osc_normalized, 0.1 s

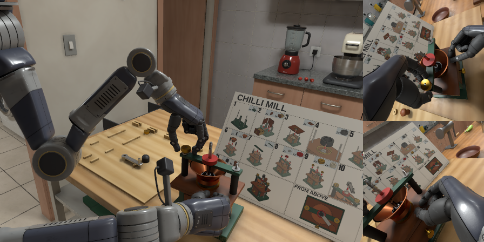R 512 -36 988, 44 80 -41, 88 -48 1, 0, tips 19 34 124, 17 55 124, 6 44 73, -10 40 64, -21 40 58. L 484 74 1061, -1 -1 -100, -92 40 0, 28, tips 15 -26 124, 24 -69 126, 6 -69 126, -10 -40 66, -21 -39 60. Base. Camera 269 -473 1392, 31 86 -40, 94 -33 3

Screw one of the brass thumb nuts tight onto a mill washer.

[0.000, 0.000, 0.000, 0.000, 0.000, 0.000, 0.93, 0.000, 0.000, 0.000, 0.000, 0.000, 0.000, 0.000, 0.000, 0.000, 0.000, 0.000, 0.000, 0.000, 0.000, 0.000, 0.000, 0.000, 0.000, 0.000, 0.000, 0.098, 0.40, 0.000, 0.000, 0.000, 0.000, 0.000, 0.000, 0.000, 0.000, 0.000, 0.000, 0.000, 0.000, 0.000, 0.000, 0.000, 0.000, 0.000, 0.000]
